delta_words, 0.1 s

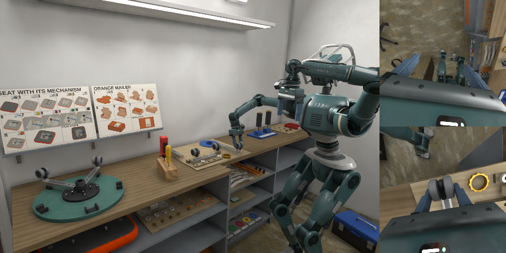R 355 547 1589, 16 96 -22, -79 -1 -61, 52. L 440 206 1013, 0 100 0, -26 0 97, 110. Base. Camera 1408, 0 25 97, 100 -1 0

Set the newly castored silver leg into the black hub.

R left 1 up 8 away 2 tipaway 0 open 10 L right 0 B500500500
